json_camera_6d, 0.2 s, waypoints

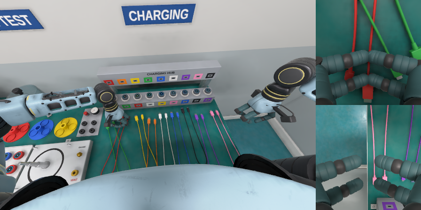R 380 64 446, 2 69 72, -99 9 -5, 14, tips 19 -15 109, 19 15 109, -19 15 109, -19 -15 109. L -206 112 580, 6 73 68, -100 1 7, 0, tips 19 6 109, 19 -6 109, -19 -6 108, -19 6 109. Base. Head -6 57. Camera 1330, 0 -54 -84
{"right": {"position": [0.380, 0.064, 0.446], "rotation": [0.101, 0.716, -0.691, -0.995, 0.087, -0.055], "gripper": 0.014, "thumb": [0.019, -0.015, 0.109], "index": [0.019, 0.015, 0.109], "middle": [-0.019, 0.015, 0.109], "ring": [-0.019, -0.015, 0.109]}, "left": {"position": [-0.206, 0.112, 0.580], "rotation": [-0.041, 0.683, -0.729, -0.998, 0.013, 0.069], "gripper": 0.000, "thumb": [0.019, 0.006, 0.109], "index": [0.019, -0.006, 0.109], "middle": [-0.019, -0.006, 0.108], "ring": [-0.019, 0.006, 0.109]}, "base": [0.000, 0.000, 0.000], "head": [-0.099, 1.001]}

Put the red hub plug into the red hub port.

{"right": {"position": [0.380, 0.064, 0.446], "rotation": [0.101, 0.715, -0.692, -0.995, 0.087, -0.054], "gripper": 0.014, "thumb": [0.019, -0.015, 0.109], "index": [0.019, 0.015, 0.109], "middle": [-0.019, 0.015, 0.109], "ring": [-0.019, -0.015, 0.109]}, "left": {"position": [-0.206, 0.111, 0.578], "rotation": [-0.041, 0.683, -0.729, -0.998, 0.013, 0.069], "gripper": 0.000, "thumb": [0.019, 0.002, 0.106], "index": [0.019, 0.000, 0.104], "middle": [-0.019, 0.000, 0.104], "ring": [-0.019, -0.001, 0.104]}, "base": [0.000, 0.000, 0.000], "head": [-0.098, 1.001]}
